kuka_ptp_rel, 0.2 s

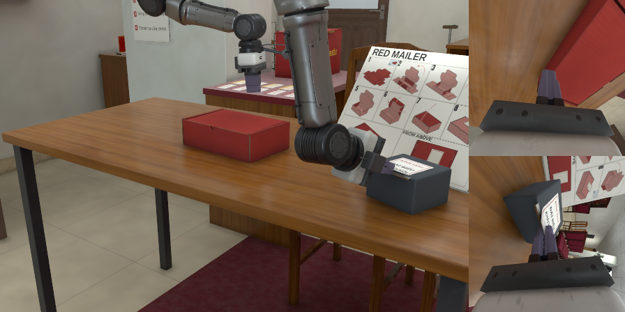R joints 7 48 -94 38 -92 -61 101, 260 -575 890, 91 -1 -42, 42 0 91, 0. L joints 22 10 -70 80 26 -75 8, 347 -14 948, 2 -7 -100, -82 -57 2, 0. Torso joints 692. Base. Camera -450 -1162 1208, 51 80 -32, 84 -54 -1

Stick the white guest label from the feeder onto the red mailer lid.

R: PTP_REL {A1 -0.85, A2 2.81, A3 0.61, A4 5.15, A5 0.91, A6 -0.53, A7 -2.76}
R: GRIP(0.0)
L: PTP_REL {A1 0.07, A2 -0.03, A3 0.03, A4 -0.08, A5 0.03, A6 0.02, A7 -0.05}
L: GRIP(0.4)
